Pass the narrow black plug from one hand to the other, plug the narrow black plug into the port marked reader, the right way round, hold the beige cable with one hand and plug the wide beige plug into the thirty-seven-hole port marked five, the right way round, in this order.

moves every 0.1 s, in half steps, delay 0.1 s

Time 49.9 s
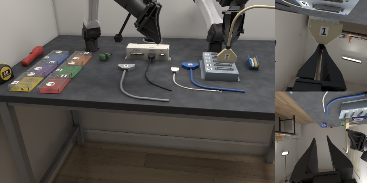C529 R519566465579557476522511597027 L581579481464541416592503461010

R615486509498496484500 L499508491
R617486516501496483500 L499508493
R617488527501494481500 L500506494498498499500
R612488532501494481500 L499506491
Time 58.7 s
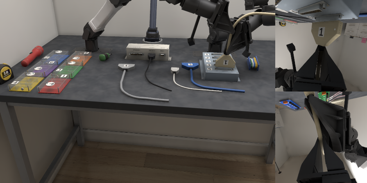C529 R585562481595530488513500599008 L578584480421537452552501415010

R493554501 L516632608572494467500
L508634620578494470500
L501638633586496471500
L504640636
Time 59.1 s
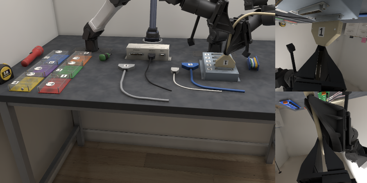C529 R585562481595530488512500599008 L578585481421538452552501415010

L510640636584494470500
L525644627582494465500
L543650615580494458500
L561652603575492451500
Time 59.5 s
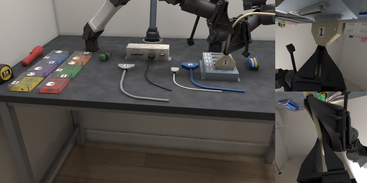C529 R585563481595530489512499599008 L578586481421538452552501415010

L576656592569492444500
L585656581565492438500
L591658573560490434500
L586654568559490431500
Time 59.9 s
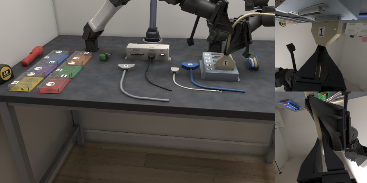C529 R584563481595530488512499599008 L579586480420537452552501414010

L581650566
L566646575561492437500
L548642587564494444500
L532638600569494453500
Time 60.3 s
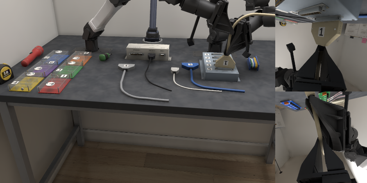C529 R584563481594530488513500599008 L579586480420538453551502414010

L517632611573494459500
L508632620579494466500
L501634633585494473500
L504634636
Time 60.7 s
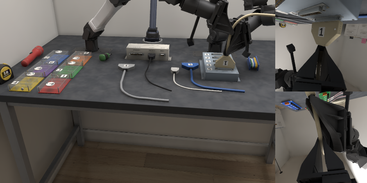C529 R584563481594531488513500599008 L578586481421539453552502414010

L510638636583494472500
L527642628581494467500
L545648616578492459500
L561650603575492451500
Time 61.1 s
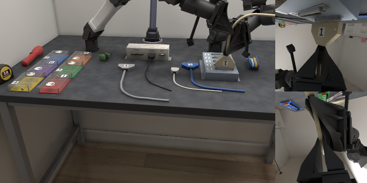C529 R584563481594531489512499599008 L578586481421538452552501415010

L574652594571492445500
L585654583564492440500
L591654573560490434500
L589650567558490433500
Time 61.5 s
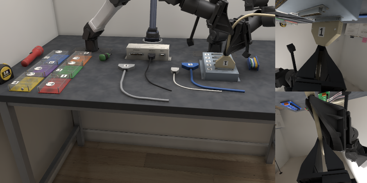C529 R584563481594531488513499599008 L579586480420538453551501414010

L583646565
L566644575560490438500
L548640587566492445500
L532636600569492453500
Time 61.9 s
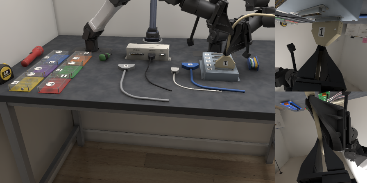C529 R584563481594531488513499599008 L579586480420538453551502414010

R496548498505502509500 L521634611573492459500
L530642610573492459500
R498548504 L541650610576492458500
L543648611
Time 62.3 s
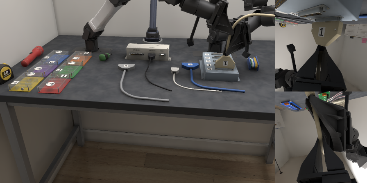C529 R584563481594530488513499599008 L578586481420538453552502414010

hold
L540648612574494457500
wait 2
R498546499504502510500 L540630601572492456500
R501548498502502510500 L540618597
R499550497 L533620609580490460500
R498554499504502510500 L522626628589490463500
L511634645596492468500
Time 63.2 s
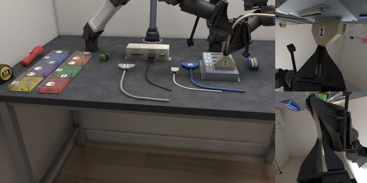C529 R584563481594531488513500599008 L578585481421539453551502414010

R498556499 L503638659603492471500
L506638663
R499556502 L512640663
L529646653596492466500
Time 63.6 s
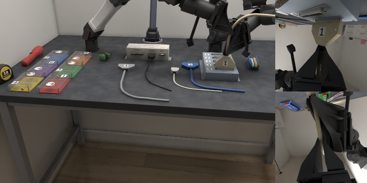C529 R584563481594531488512499599008 L578586481421540453552502415010

L547648641591490458500
L564654628586490449500
L582658616583490441500
L594658602576490436500
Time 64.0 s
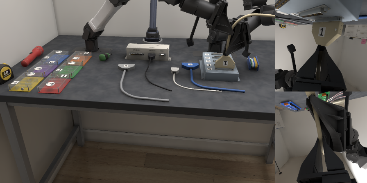C529 R584563481594531489512499599008 L578586481421540453552502415010

L600660592570488432500
L598658586569488429500
L590654585570488430500
L575648596574488438500
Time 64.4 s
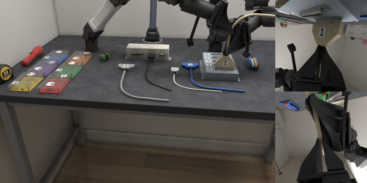C529 R584563481594531489512499599008 L579586480420539454551503414010

L555644607578490444500
L537640619581490451500
L519636631586490460500
L510634643592490467500
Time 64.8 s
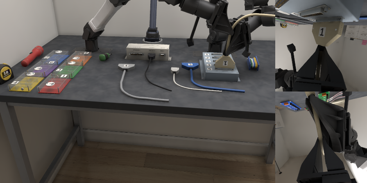C529 R584563481594531488512499599008 L578586481420540455551504414010

L503634655598492472500
L506636658
L512640659598492472500
L530646651595492464500
L548648639589492457500
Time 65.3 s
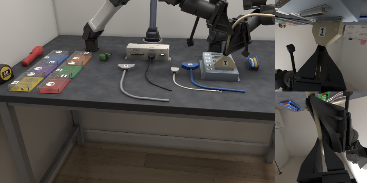C529 R584563481595531489512499599008 L578586481421540453552504415010

L566654627584492448500
L582658616581492441500
L594658602574490436500
L601658590569488429500
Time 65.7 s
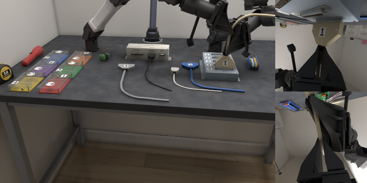C529 R584563481595531489512499599008 L578586481421540454551503414010

L598658586569488429500
L590654585
L573648595573488435500
L555644607578490444500
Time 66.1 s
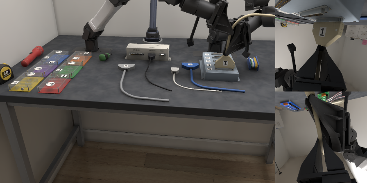C529 R584563481595531489512499599008 L579586481420540454551504414010

L534640620581490451500
L525634627583492457500
L535642629585490457500
L545650631586492456500
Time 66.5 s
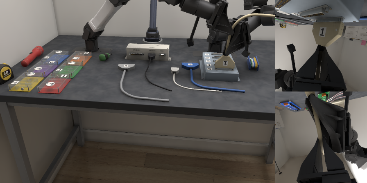C529 R584563481595531489512499599008 L577586481421540454551504414010

L548650630
L545648631
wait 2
R499552493 L544640618577492456500
R500550489502504510500 L542634606568492457500
R501548492 L541626593558492459500
R501550492 L539620583554492460500
R501556492502504510500 L529624597563494463500
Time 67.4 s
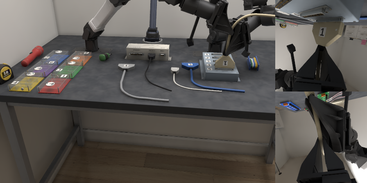C529 R584564481594531489512499599008 L578586481421540453552503415010

R497562492504504512500 L519632616575494466500
R496564490 L512636633585494468500
L504642647593494469500
L506644652593494469500
